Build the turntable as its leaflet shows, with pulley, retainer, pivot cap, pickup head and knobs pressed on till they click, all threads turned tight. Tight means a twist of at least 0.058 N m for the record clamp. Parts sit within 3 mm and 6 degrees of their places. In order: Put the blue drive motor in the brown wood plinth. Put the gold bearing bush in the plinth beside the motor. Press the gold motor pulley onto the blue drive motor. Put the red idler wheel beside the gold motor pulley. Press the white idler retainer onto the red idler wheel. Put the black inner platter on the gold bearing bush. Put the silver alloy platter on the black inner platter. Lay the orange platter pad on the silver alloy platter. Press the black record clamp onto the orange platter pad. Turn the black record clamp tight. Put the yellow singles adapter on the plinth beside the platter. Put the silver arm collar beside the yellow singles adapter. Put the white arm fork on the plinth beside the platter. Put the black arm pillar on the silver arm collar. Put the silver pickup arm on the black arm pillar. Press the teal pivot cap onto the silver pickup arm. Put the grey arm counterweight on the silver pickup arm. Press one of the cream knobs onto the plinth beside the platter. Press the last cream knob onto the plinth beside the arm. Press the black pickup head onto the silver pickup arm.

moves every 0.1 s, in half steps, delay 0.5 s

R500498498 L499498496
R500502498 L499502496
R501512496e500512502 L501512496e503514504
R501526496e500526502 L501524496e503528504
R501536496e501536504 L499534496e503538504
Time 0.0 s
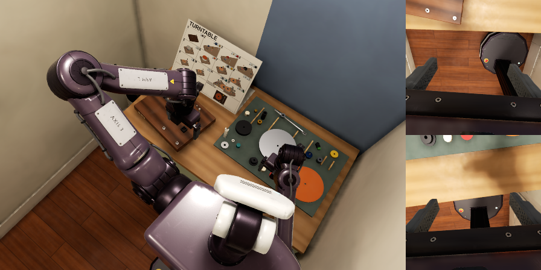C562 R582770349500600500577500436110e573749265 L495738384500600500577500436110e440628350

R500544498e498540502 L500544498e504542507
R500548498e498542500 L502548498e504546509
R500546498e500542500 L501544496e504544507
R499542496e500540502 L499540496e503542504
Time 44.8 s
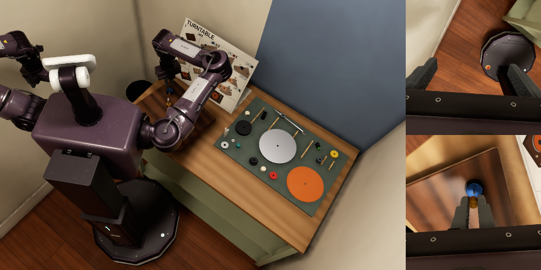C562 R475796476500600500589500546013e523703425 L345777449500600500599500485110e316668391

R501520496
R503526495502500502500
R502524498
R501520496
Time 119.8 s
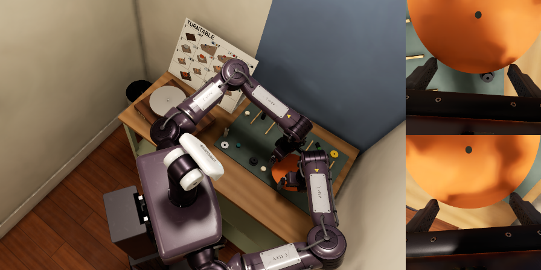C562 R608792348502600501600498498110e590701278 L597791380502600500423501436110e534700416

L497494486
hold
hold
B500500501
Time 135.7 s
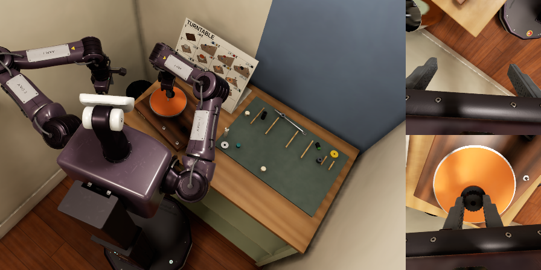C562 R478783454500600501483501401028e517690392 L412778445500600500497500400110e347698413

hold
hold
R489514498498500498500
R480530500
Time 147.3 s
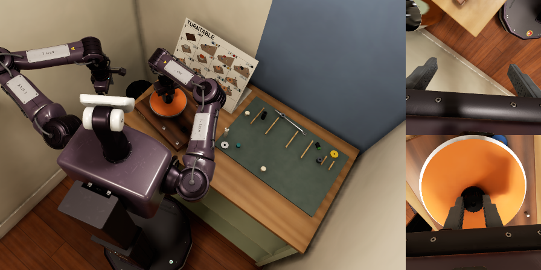C562 R475796454501600500590499543028e516705396 L412778445500600500497500400110e346699413

hold
R500498498500500502509
hold
hold
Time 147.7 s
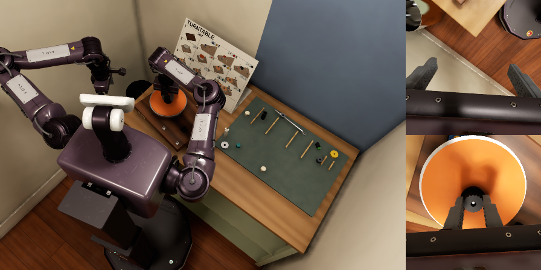C562 R475796454501600500598499478028e517707396 L412778445500600500497500400110e346699413

hold
hold
hold
R503498495500488500500
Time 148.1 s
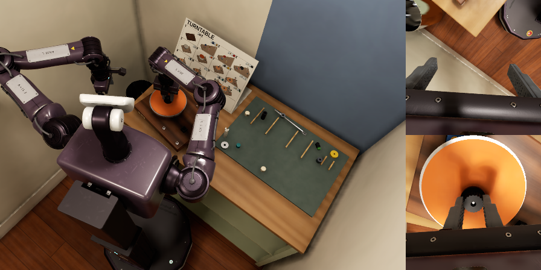C562 R475796454501600500597499476028e517708396 L412778445500600500497500400110e346699413

R503498495500448500500
R502498498502410500500e487478498
R502498498502394500500
R501498496500392500500
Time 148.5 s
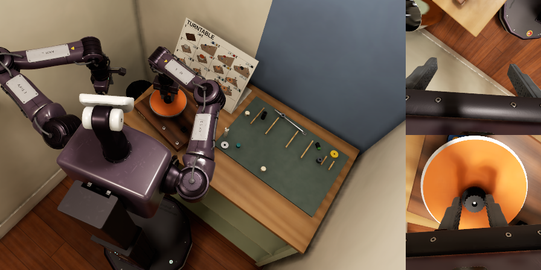C562 R475796455500600500597500476037e517708396 L412778445500600500497500400110e346699413

R501498496500392500500e481470496
R502498498500390500500
R503498495500390500500
R501498496502392500500e489488498
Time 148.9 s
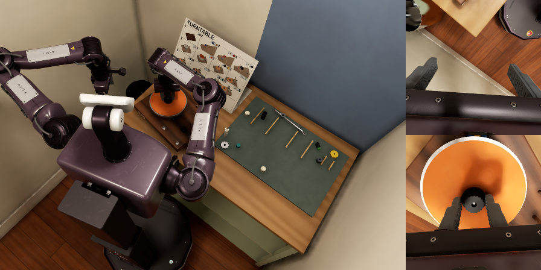C562 R475796455500600501597500523037e517705396 L412778445500600500497500400110e346699413

R502498498502392500500e494502501
R502500498500390500500e496508503
R501500496500392500500e494506503
R501498496500392500500e494508503
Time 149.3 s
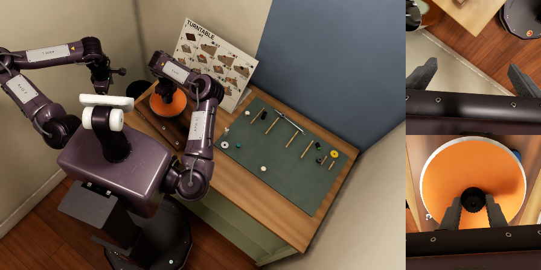C562 R475796455500600500549500587037e514698395 L412778445500600500497500400110e346699413

R501498496500390500500e494504501
R502498498500390500500e494504501
R502498498500392500500e492504502
R501500496500392500500e494504501
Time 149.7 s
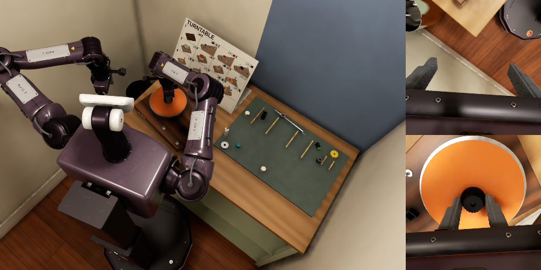C562 R475796455499600500469500595037e513697394 L412778445500600500497500400110e347699413

R501498496500392500500e494504501
R502498498500390502500e494502501
R502498498500390502500e494502501
R501498496502392500500e496508503
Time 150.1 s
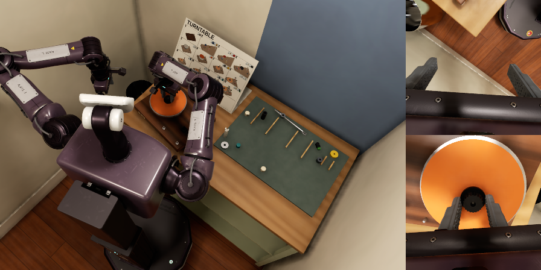C562 R475796454500600499409500541037e513697394 L412778445500600500497500400110e346699413

R501498496502392500500e494508503
R502498498500400500500e492504502
R502498498500440500500
hold
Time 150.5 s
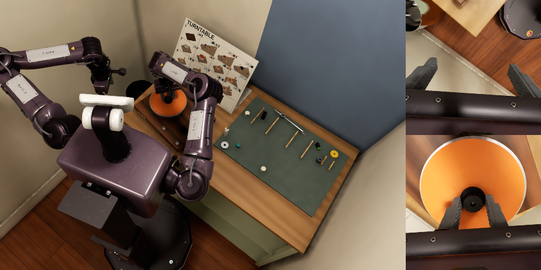C562 R475796454500600499408499460037e512696394 L412778445500600500497500400110e346699413

R501498496500498500500
R501498496500500500488
hold
hold
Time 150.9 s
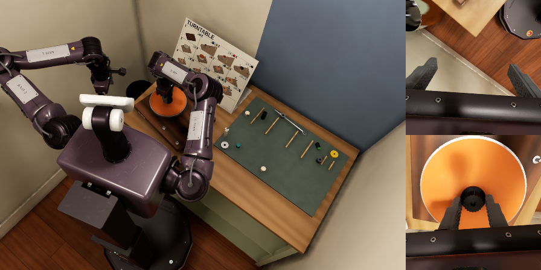C562 R475796454500600499460500409037e512697394 L412778445500600500497500400110e346699413

hold
hold
hold
R501500496500510500495
R499500496500550500500
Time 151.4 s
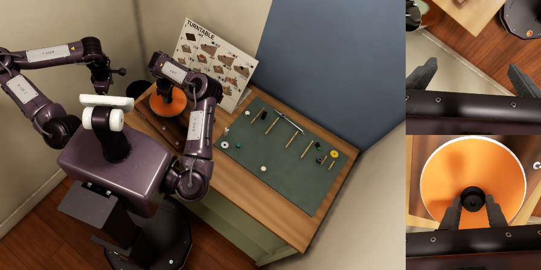C562 R475796454500600499462500407033e512696394 L412778445500600500497500400110e346699413

R499500496500590500500
R499500496500608502500
R499498496500610502500
R499498496500610500500
R499498496500610500500e503520504
